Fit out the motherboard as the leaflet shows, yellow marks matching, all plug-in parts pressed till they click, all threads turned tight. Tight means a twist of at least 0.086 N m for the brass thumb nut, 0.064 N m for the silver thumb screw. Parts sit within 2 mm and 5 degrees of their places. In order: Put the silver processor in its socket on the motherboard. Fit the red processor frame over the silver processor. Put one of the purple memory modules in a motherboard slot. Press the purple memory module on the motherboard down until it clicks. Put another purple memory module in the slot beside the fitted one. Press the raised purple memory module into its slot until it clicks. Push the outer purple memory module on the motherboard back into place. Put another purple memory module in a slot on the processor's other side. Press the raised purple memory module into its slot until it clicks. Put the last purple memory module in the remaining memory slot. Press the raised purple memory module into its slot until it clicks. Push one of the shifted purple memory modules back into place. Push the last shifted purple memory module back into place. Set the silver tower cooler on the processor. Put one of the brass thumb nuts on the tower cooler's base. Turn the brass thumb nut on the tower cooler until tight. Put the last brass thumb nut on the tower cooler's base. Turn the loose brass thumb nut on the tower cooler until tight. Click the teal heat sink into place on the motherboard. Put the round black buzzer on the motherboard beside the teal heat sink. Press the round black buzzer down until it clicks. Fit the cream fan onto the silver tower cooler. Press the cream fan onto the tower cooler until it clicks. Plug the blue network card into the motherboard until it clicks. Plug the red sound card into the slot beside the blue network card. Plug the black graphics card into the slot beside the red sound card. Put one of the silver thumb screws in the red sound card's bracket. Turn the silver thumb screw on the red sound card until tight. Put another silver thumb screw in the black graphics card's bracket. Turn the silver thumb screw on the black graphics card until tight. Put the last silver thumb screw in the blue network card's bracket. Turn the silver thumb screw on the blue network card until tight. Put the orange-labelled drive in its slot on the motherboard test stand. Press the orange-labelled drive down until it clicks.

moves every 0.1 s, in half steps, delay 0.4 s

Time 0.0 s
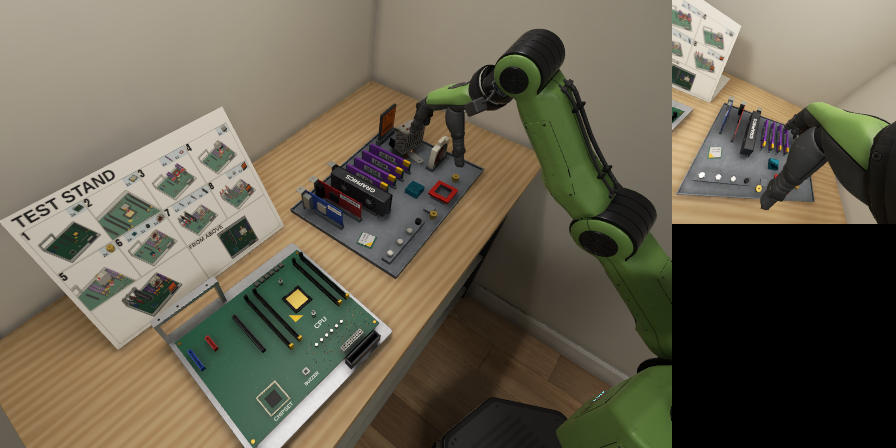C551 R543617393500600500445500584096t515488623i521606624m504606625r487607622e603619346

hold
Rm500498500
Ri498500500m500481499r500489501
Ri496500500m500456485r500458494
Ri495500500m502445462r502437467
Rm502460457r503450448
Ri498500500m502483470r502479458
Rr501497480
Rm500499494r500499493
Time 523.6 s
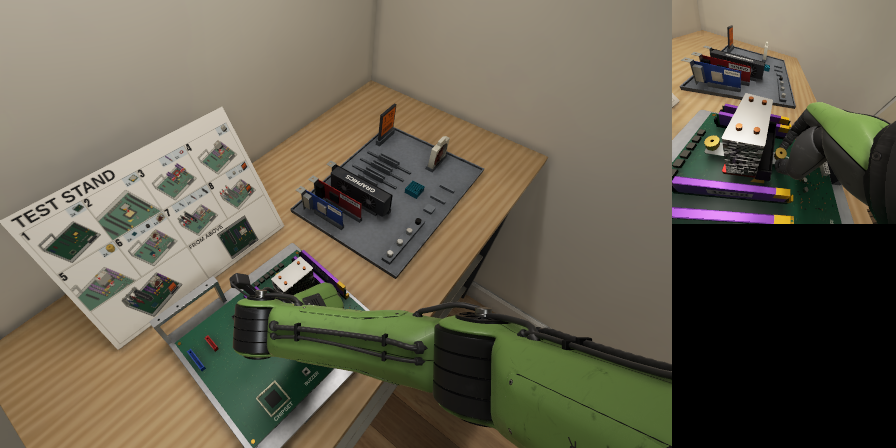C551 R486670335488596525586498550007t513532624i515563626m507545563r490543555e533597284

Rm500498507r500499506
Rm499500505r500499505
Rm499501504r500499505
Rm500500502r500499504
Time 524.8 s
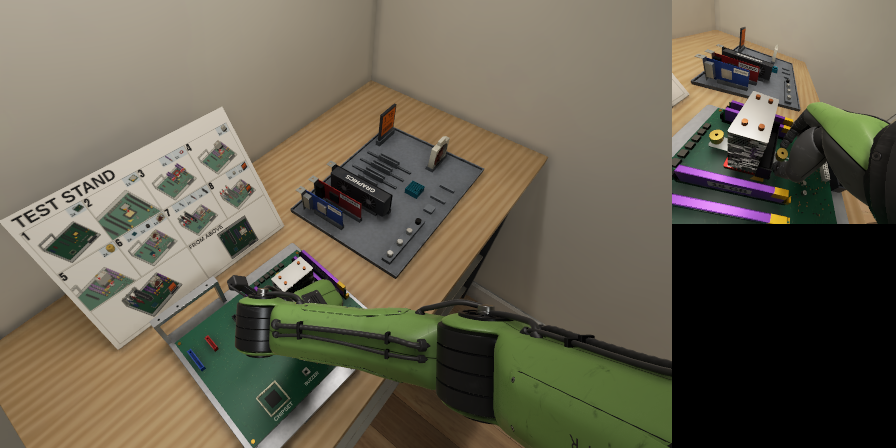C551 R486670336489597521581496559012t514528624i516566626m506544573r490540566e534597285

hold
Rt501504500i500494500
Rt500505500i500496500
Rt500505500i500499500
Rt500503499i501494498
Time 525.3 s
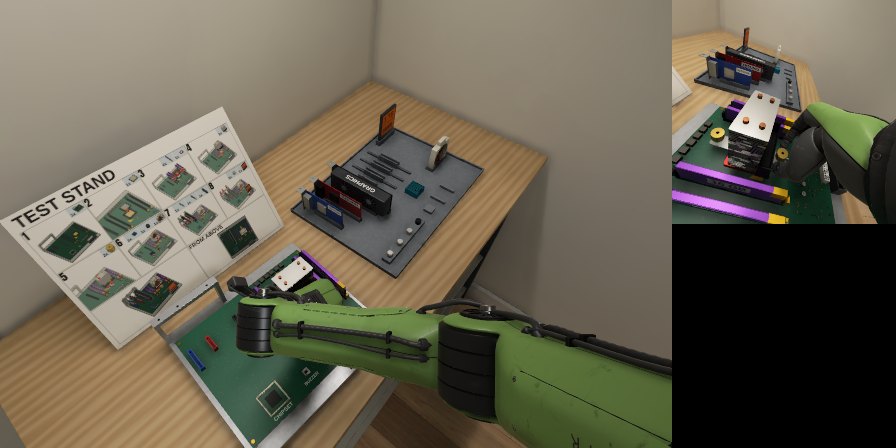C551 R486670336489597520580496560011t514528624i516565626m506544574r490540566e534597285

Rt501509497i502488496m500500498r500500498
Rt501515495i503481494m500500497r500500497
Rt501516494i503481493m500500497r500500497
Rt501517494m500500497r500500497
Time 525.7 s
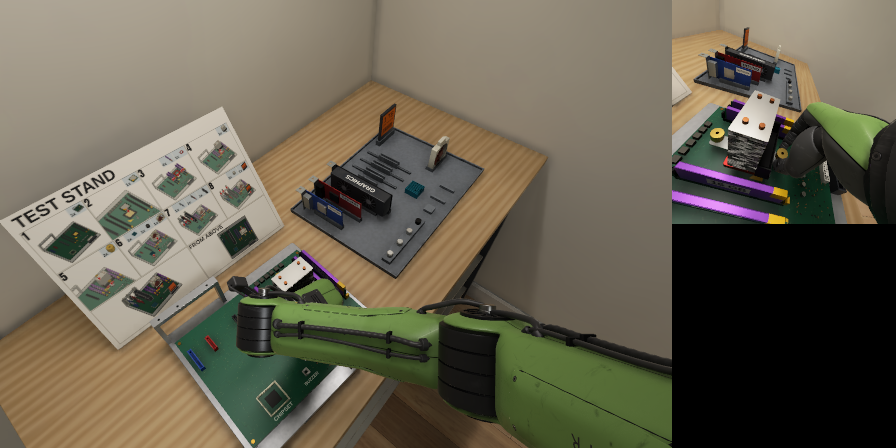C551 R486670336489597520580496560006t515532625i515562626m506544574r490540566e534597285

Rm500500497r500500497
Rm500500497r500500497
Rm500500497r500500497
hold
Rm500500497r500501497
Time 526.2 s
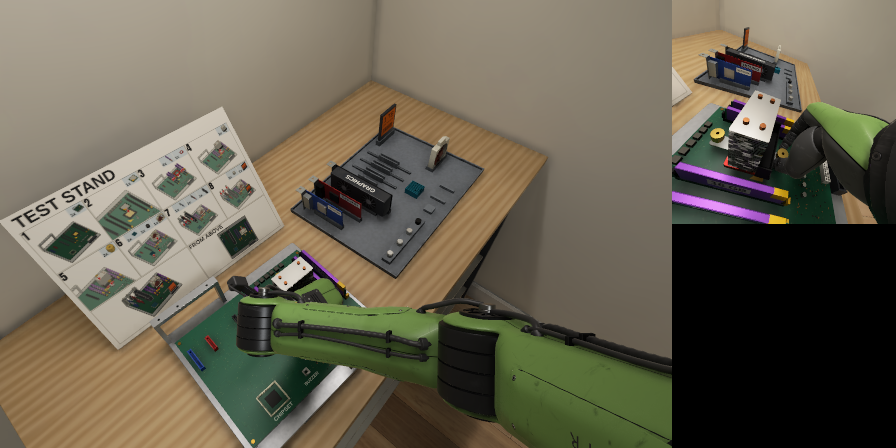C551 R486670336489597520580496560004t515533624i516560626m506544570r490541562e534597285

hold
Rm500500497
Rm500500497r500501499
hold
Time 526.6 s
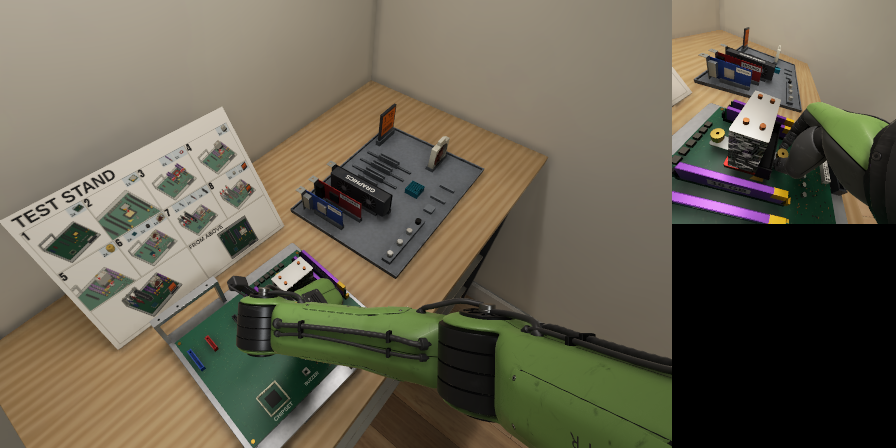C551 R486670336489597520580496560004t515533624i516560626m506544567r490541559e534597285

hold
hold
hold
hold
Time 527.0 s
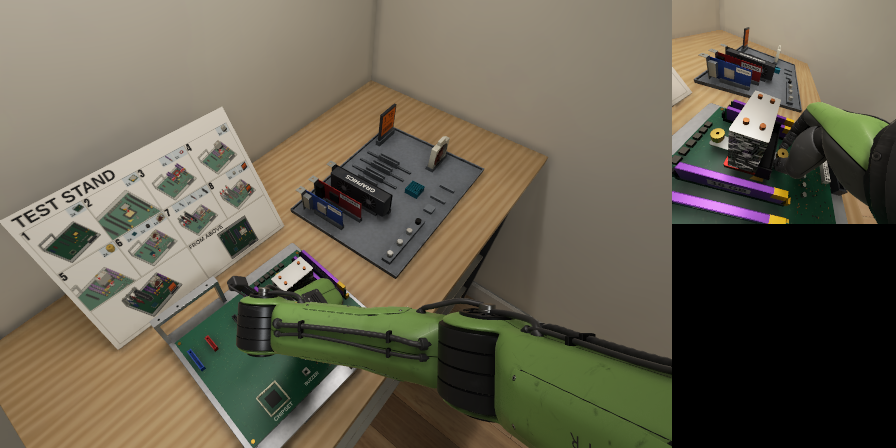C551 R486670336489597520580496560004t515533624i516560626m507544563r490542556e534597285

Rt501515495i502485495m500500501r500500501
Rt500500499i500500499m500500502
Rt500495500i501505500m500500503r500499502
Rt496496500i504504500r500499502
Rt491499500i508500500m500500502r500499503
Rt488504500i511496500m500500502
Rt490506500i509494500r500500502
Rt497508500i503492499m500500502
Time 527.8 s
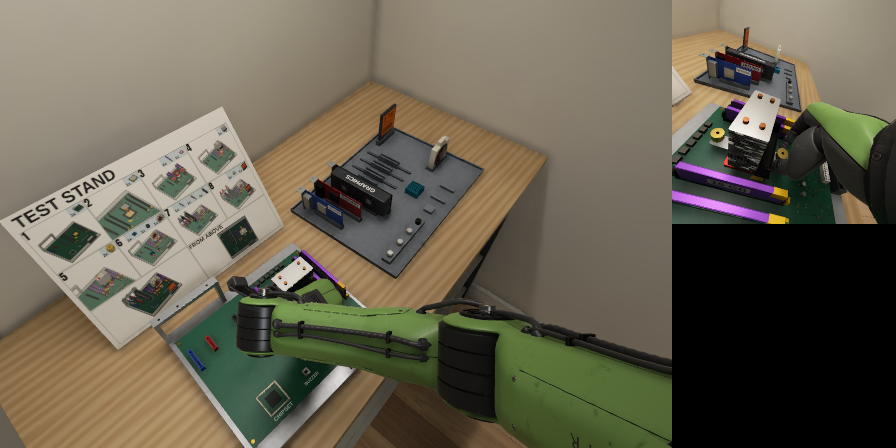C551 R486670336489597520580496560009t515530624i516563626m507544565r490542558e534597285

Rt507512499i497487497
Rt513516497i493482494r500500501
Rt515510498i494486495
hold
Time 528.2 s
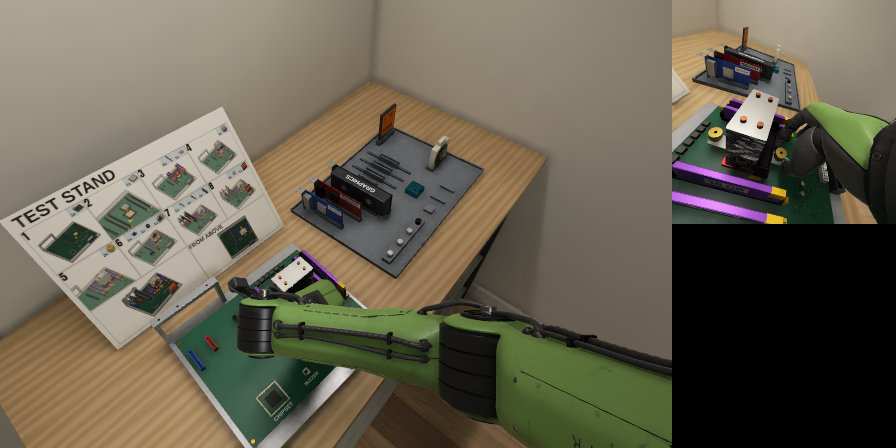C551 R487670335490597520580496559004t502533624i528560626m507544567r490541561e534597285

Rt515510497
Ri495485494m500500501
Rt514512496i494485493
Rt514513495i494484493r500500501
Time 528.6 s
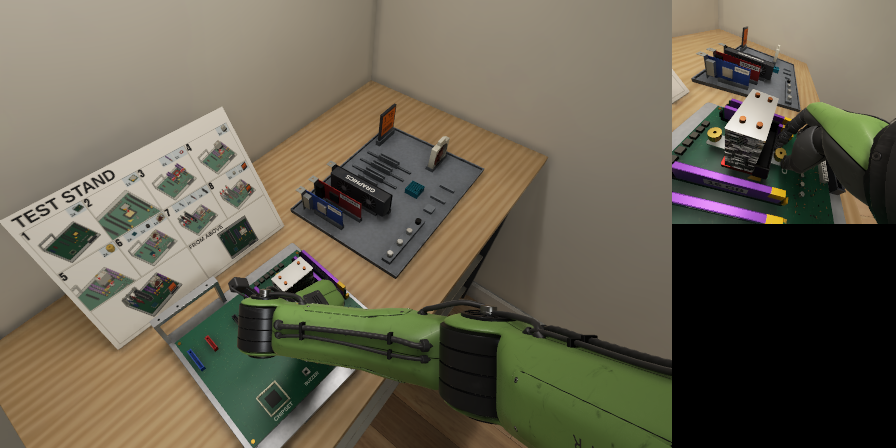C551 R487670335490597520580496559000t506538624i526556626m507544568r490541562e534597285

Rt514515494
hold
hold
Rt509496501i498502500
Rt508492501i498505500
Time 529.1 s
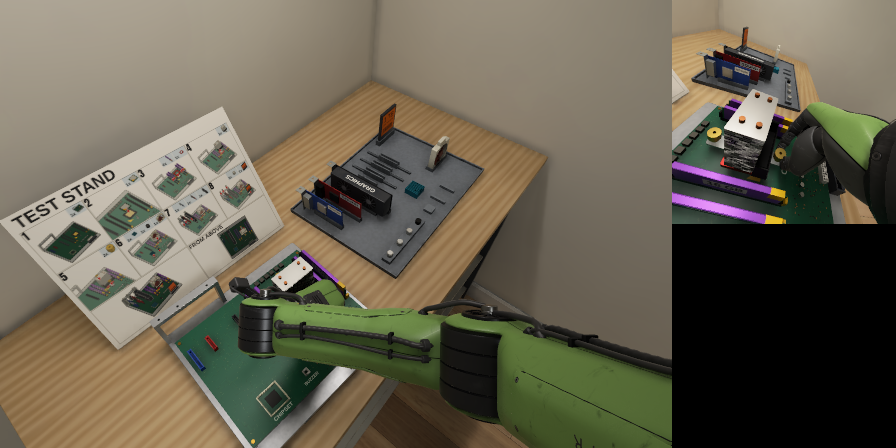C551 R487670335490597520580496559000t506537623i519558626m507544569r490541562e535597285

R490496506t508491501i498506500
R494496504t503495500i501503499
Rt494499500i506500499
Rt489503500i511497500
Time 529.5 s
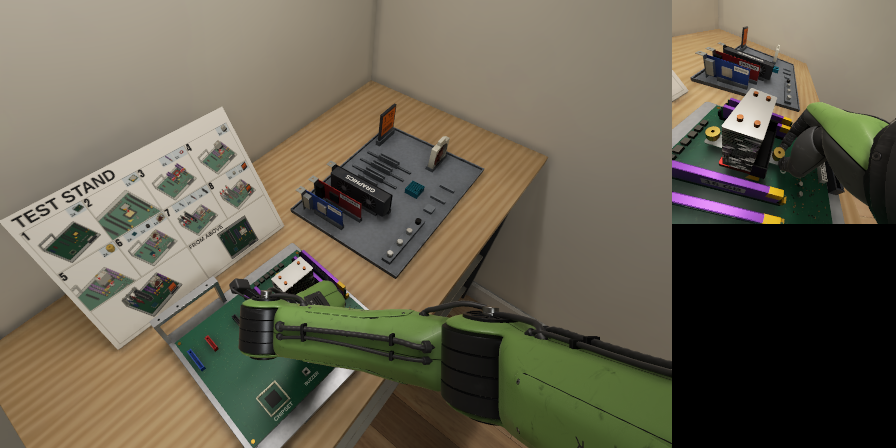C551 R487670335490597520580496559002t509535623i516560626m507544569r490541563e535597285

Rt488506500i512495500
Rt494507500i507493500
Rt502511499i499490498
Rt510515498i494484495
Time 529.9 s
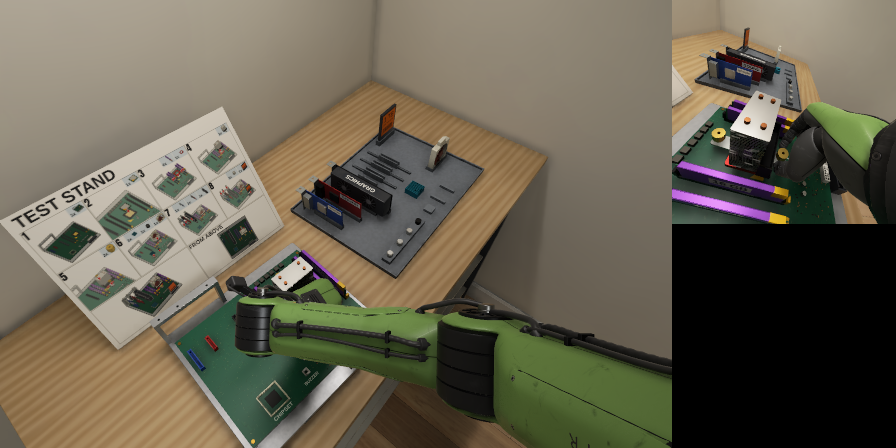C551 R486670336489597520580496560010t511529624i519563625m507544569r490541563e534597285

Rt513516497i493482494
Rt515509499i495487496
Rt515509498
Ri496486494
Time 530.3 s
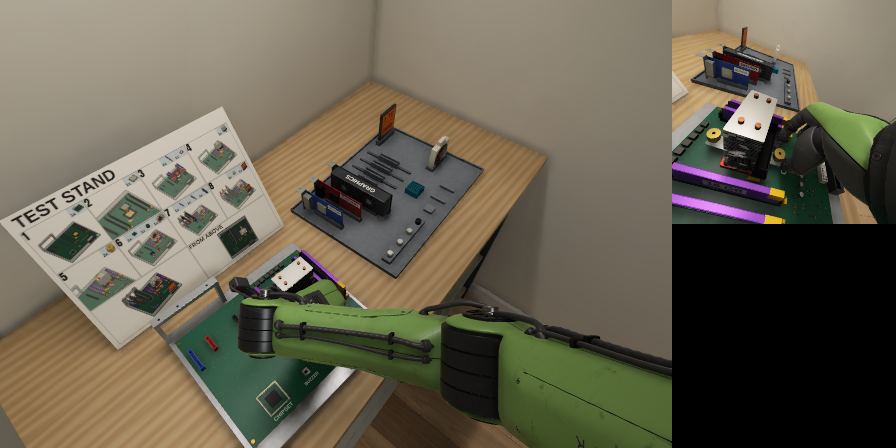C551 R487670335490597520581496559000t504538624i527557625m507544569r490541563e534597285

Rt514511496i495485493
hold
Rt515513495i496484493
hold
Rt515514495i498484493
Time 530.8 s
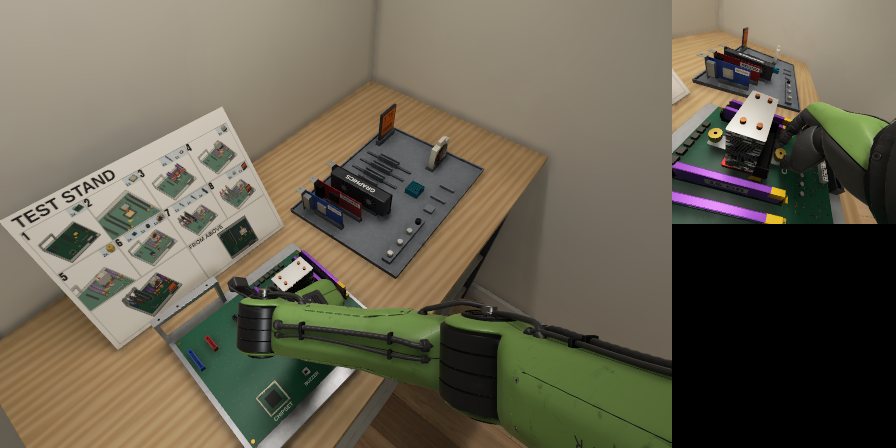C551 R486670335490597520580496559000t506538624i525557626m507544569r490541563e534597285

hold
Rt507494501i498503499
Rt506491502i499505500
Rt505492501i501505500
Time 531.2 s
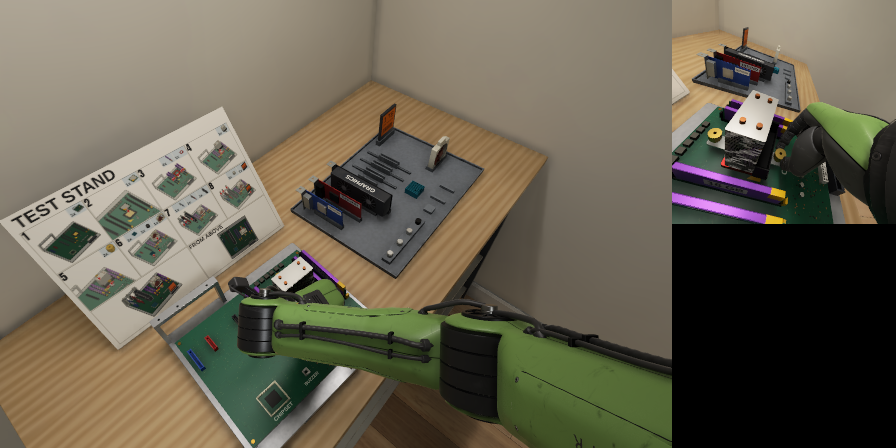C551 R487670335490597520580496559000t506538623i521558626m507544569r490541563e534597285

R498498500t499497500i504501500
Rt493502500i507498500
Rt491505500i508495500
Rt493506500i506494500
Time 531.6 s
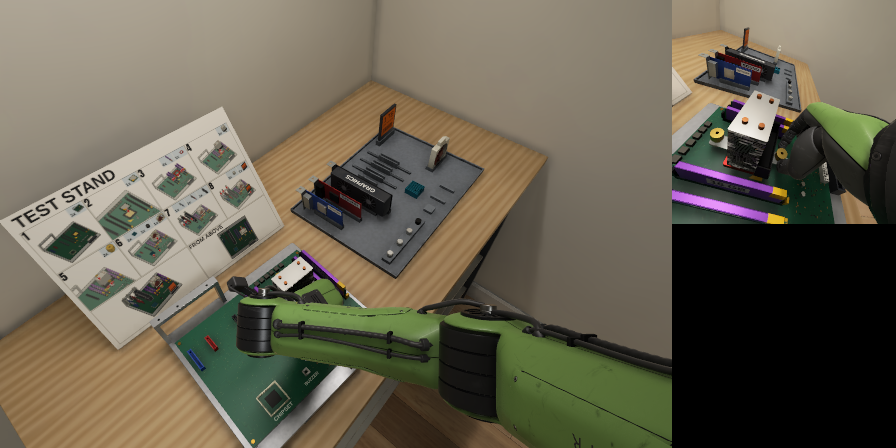C551 R486670336489597520580496560007t511531624i519563626m507544569r490541563e534597285

Rt500508500i501492499
Rt508513498i495486496
Rt513516497i493482494
Rt515509498i495487495
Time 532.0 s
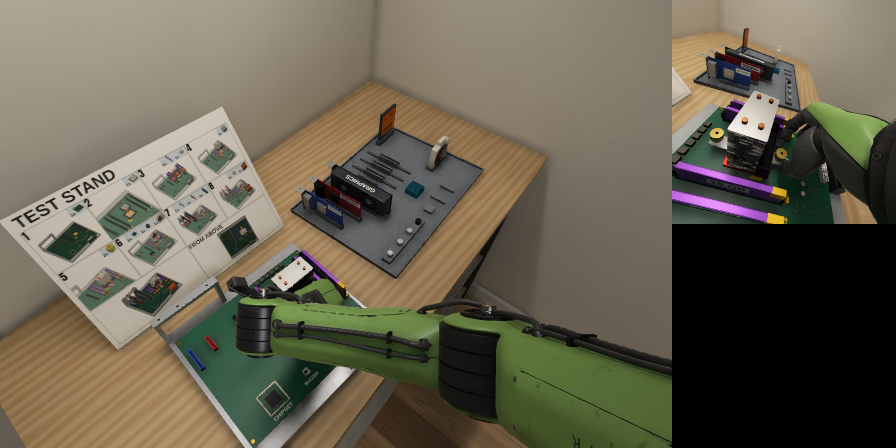C551 R486670335490597520580496559005t504532624i527561626m507544569r490541563e534597285

hold
Rt514509498i495487495
Rt514510497i495486494
Rt514511497
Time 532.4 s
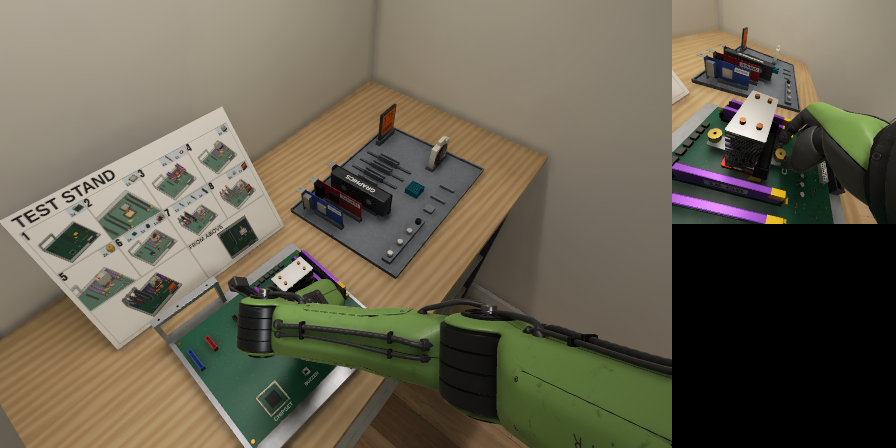C551 R487670335490597520581496559000t504540624i525556626m507544569r490541563e534597285

Rt514512496
Ri496485493
Rt514513496
Rt514513496
Rt504496501i500501500
Rt503493501i501504500
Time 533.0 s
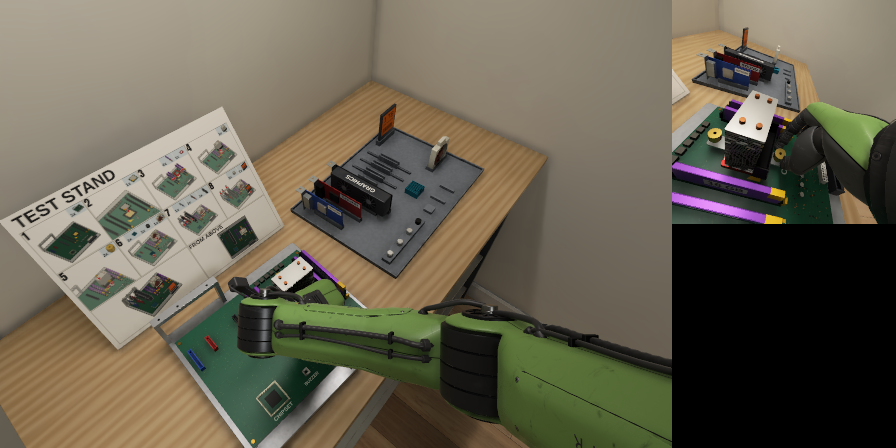C551 R487670335490597520580496559000t506538623i524557626m507544569r490541563e535597285

Rt502493501i502504500
Rt500496500i503502499
Rt496500500i504499500
Rt494503500i505497500
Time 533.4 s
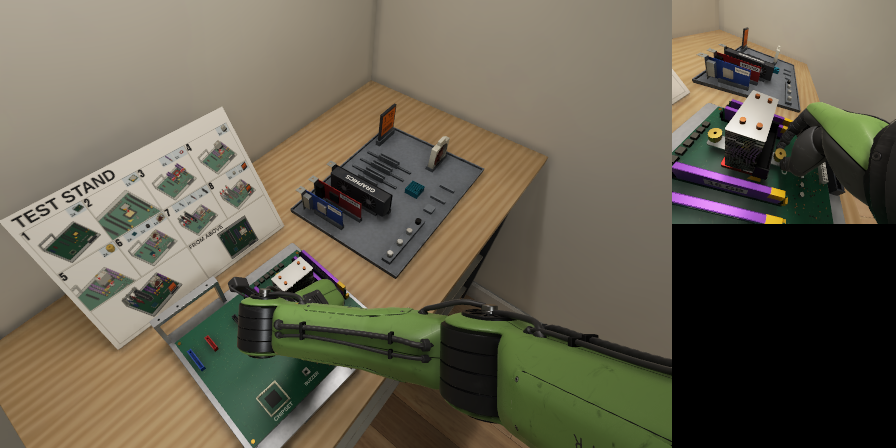C551 R486670335490597520580496560001t506536624i521560626m507544569r490541563e535597285

Rt494505500i505496500
Rt498506500i502494499
Rt506510499i497489497
Rt513515497i494483495
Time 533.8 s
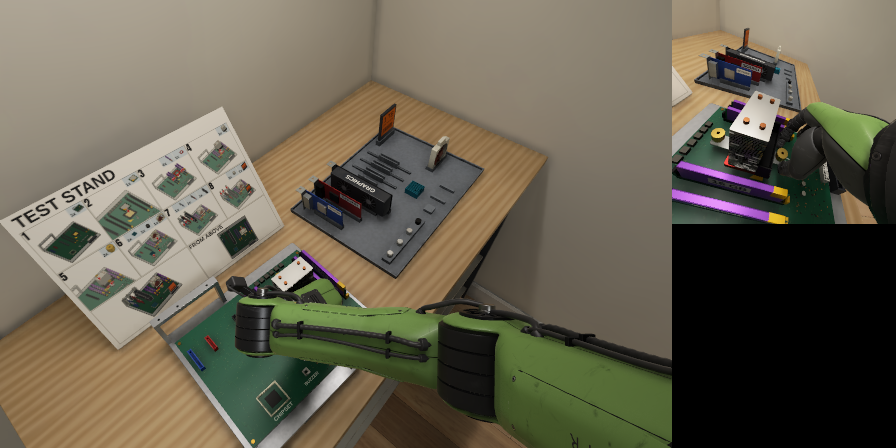C551 R486670335490597520580496560008t507530624i524562626m507544569r490541563e534597285

Rt513515497i493482494
Rt515509499i495487496
hold
Rt515509498i497487495
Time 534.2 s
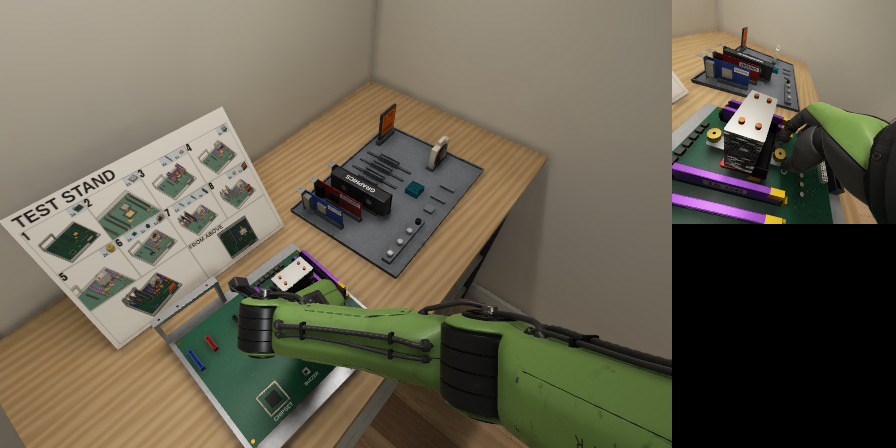C551 R487670335490597520581496559000t504538624i526557625m507544569r490541563e534597285

Ri496487494
Rt514510497i496486494
Rt514511497
hold
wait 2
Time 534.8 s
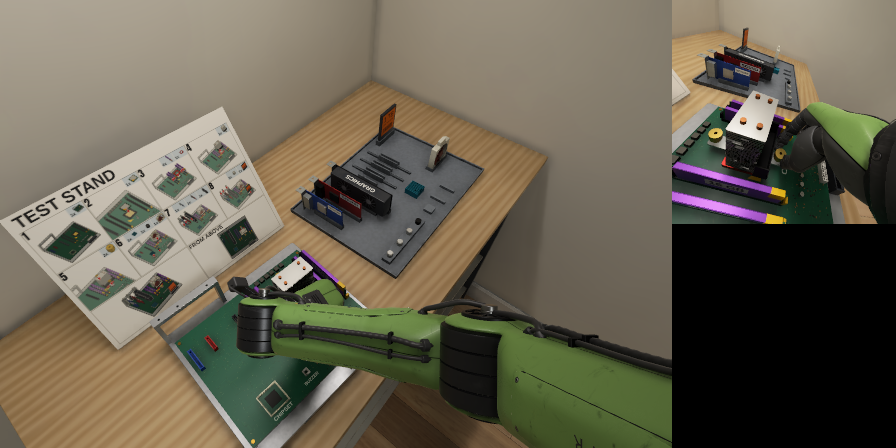C551 R486670335490597520580496559000t506538624i524558626m507544569r490541563e534597285

Rt501496500i501501499
Rt499494500i502503499
Ri502503499
Rt498498500i503501500
Rt497501500i504499500
Rt497502500i504498500
Rt498504500i502497500
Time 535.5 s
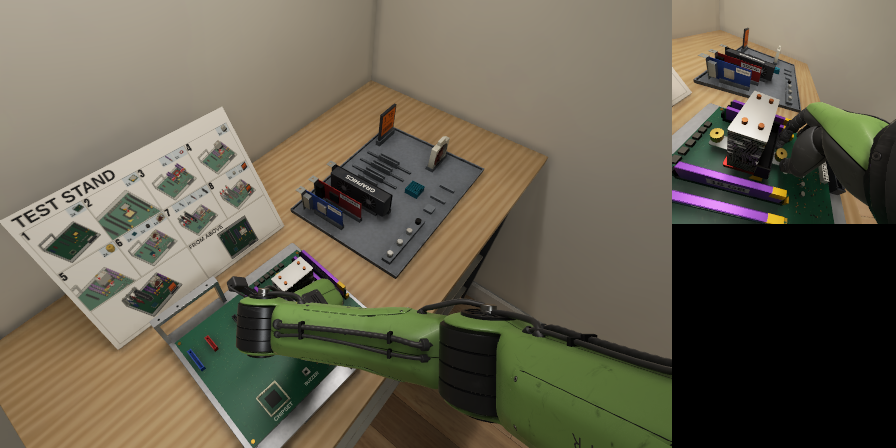C551 R486670335490597520580496560003t505534624i525560625m507544569r490541563e534597285

Rt504507500i498493499
Rt510513498i494486496
Rt514515497i493482494
Rt515509498i495487495
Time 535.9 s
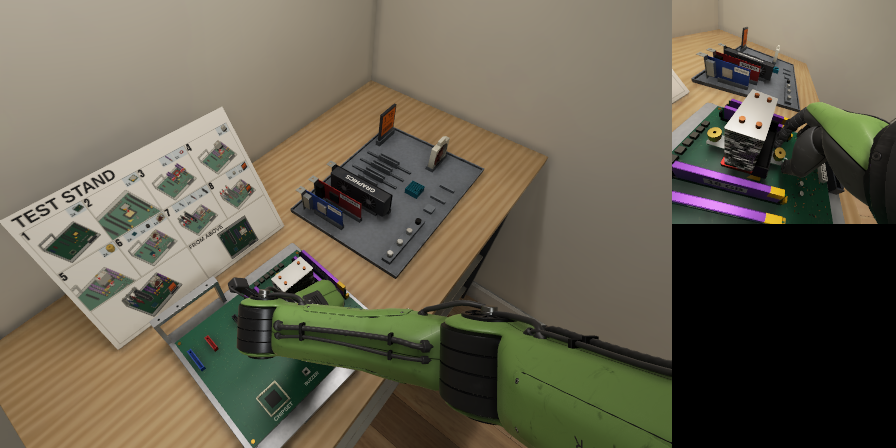C551 R487670335490597520581496559003t502534624i528559625m507544569r490541563e534597285

hold
Ri496487495
hold
hold
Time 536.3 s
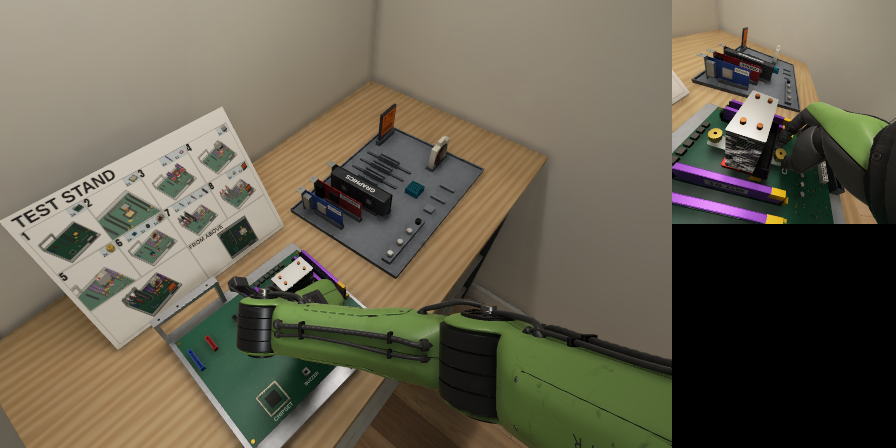C551 R486670335490597520581496559000t504539624i525556626m507544569r490541563e534597285

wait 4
Rt509512497i496485494
Rt503504499i498493497
Rt497496500i502501499
Rt498495500i502503499
Rt501493501i499504500
Rt506494500i495506500
Rt510495500i492505500
Rt501500500i499500500
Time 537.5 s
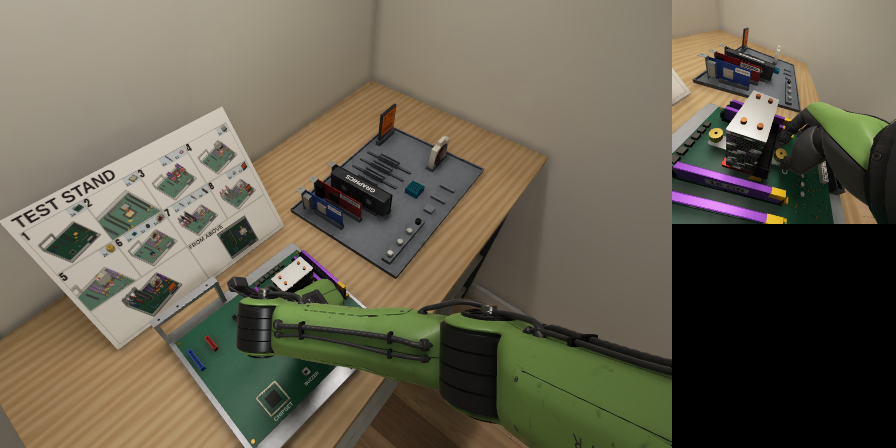C551 R486670335490597520580496559000t504537624i525557626m507544569r490541563e534597285

Rt499500500i499500500m500500501
Rt504499500i496502500m500499505r500499503
hold
R500500500500496500500t505497500i496503500r500499503
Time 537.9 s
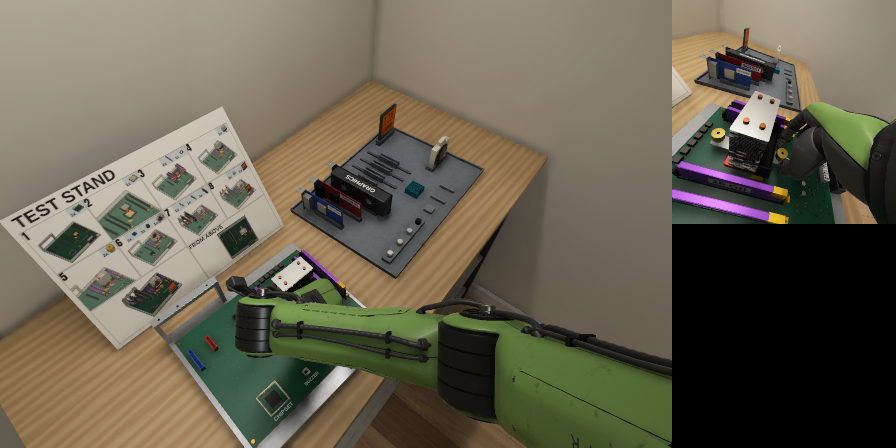C551 R486670335489597521580496559009t510530624i521563625m507544569r490541563e534597285

R502502500498484498500
R504502500496472496500i499501500
R504502500496468498500
R500500500498470498500
